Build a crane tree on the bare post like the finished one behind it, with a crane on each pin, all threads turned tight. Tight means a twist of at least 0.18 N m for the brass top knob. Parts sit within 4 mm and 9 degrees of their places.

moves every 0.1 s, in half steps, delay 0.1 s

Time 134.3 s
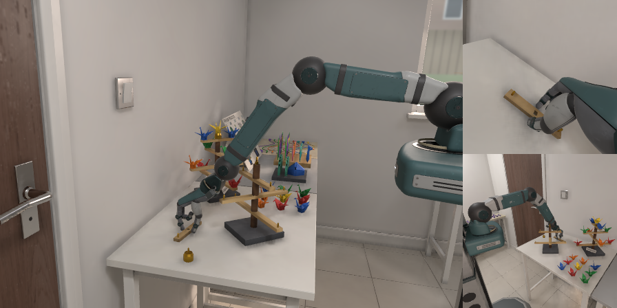C513 R466625508497600493408500540013t515527625i515567626m507544574e549505488

Rt500504500i501493500
Rt500501500i501496499
Rt500505498i501493497m500500499
Rt500507498i501492497m500500497
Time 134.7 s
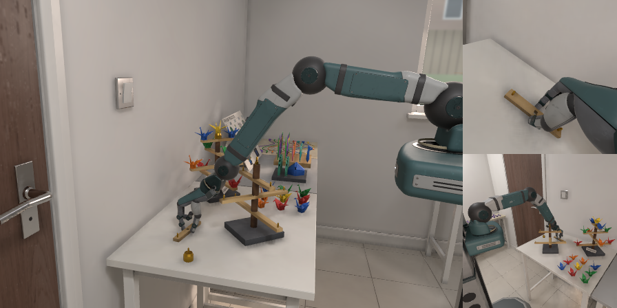C513 R466625508496600493408500540008t515531625i516563627m507544574e549504487

Rt501508498i501492498
Rm500500497
R500498500m500500497
R500484500m500500497
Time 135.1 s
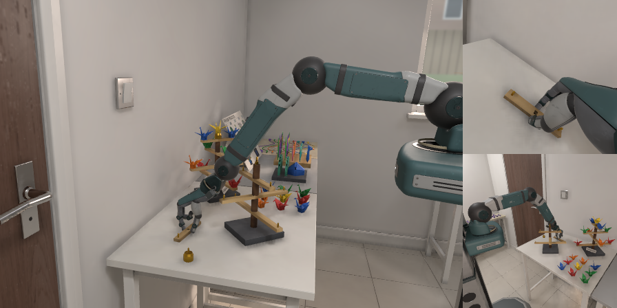C513 R466625508497600493408500540007t515531625i516561626m507544571e549505487

R502464502
R506444501m500500497
R511430498
R524414495
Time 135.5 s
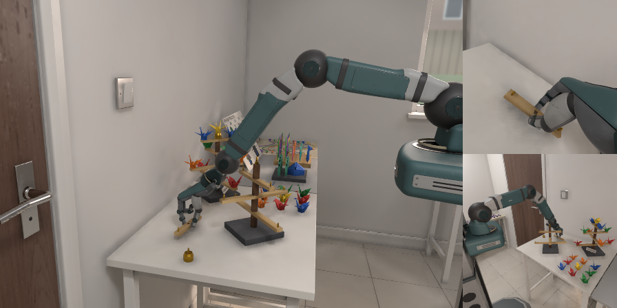C513 R466620508497600493408500540007t515531625i516561626m507544568e550499487

R541402493m500500497
R558396491500502500500
R568398489
R573400488498502498500
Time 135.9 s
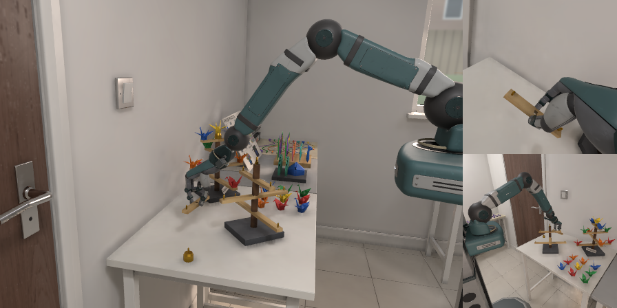C513 R474599507496600493408499540007t515531625i516561626m507544565e557479485

R576402489498502498500
R579404487
R579406485500502500500
R582408484498504500500
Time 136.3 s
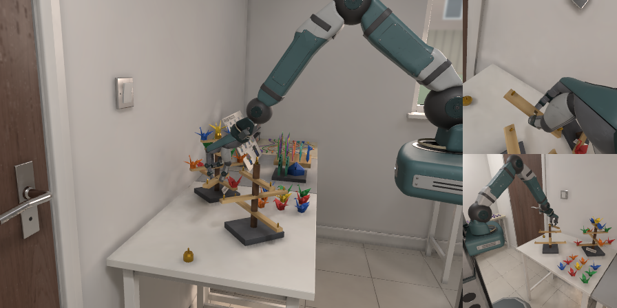C513 R490578504496600493409499542007t515531625i516561626m507544564e572458482

R584412484
R577428485498502498500
R567450486
R543482491498502498500
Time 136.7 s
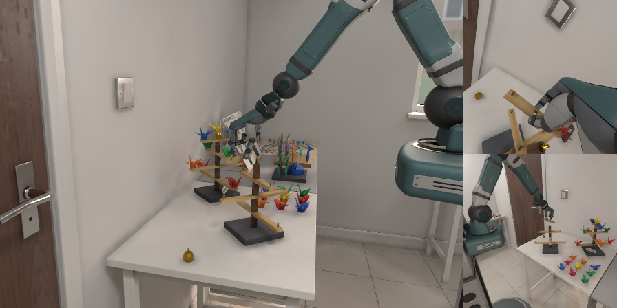C513 R507561501495600493410499544007t516531625i516561626m507544564e592443476

R521504497
hold
R502504500
hold
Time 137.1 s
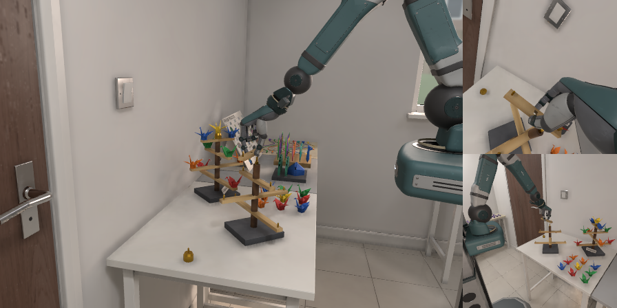C513 R513559499496600492410500544007t516531625i516561626m507544564e597441474

hold
R500512500
R500524500498502502500
R497520503493512505500
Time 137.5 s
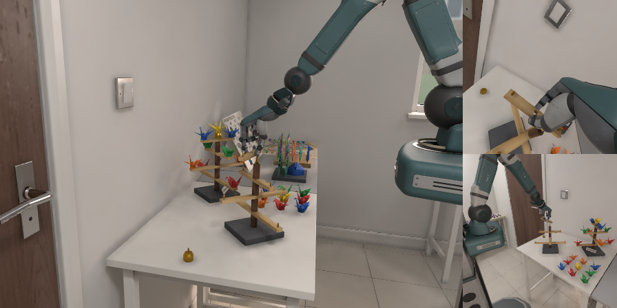C513 R513560499496600492410500544007t516531625i516561626m507544564e596441474

R494510507488522508500
R493506511483530512500
R493506511480534516500
R493508513478536517500
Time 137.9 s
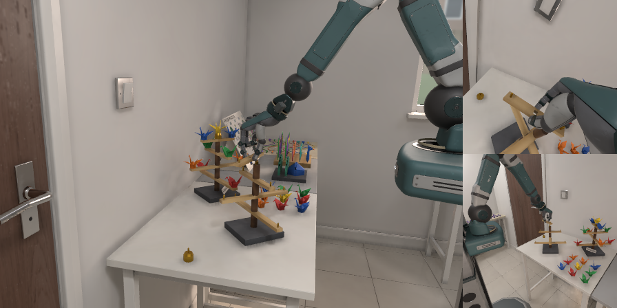C513 R512563500489598485417500556007t516531625i516561626m507544564e594443476

R495508513477536519500
R497508512481532520500
R498506510486524517500
R499504506491516512500
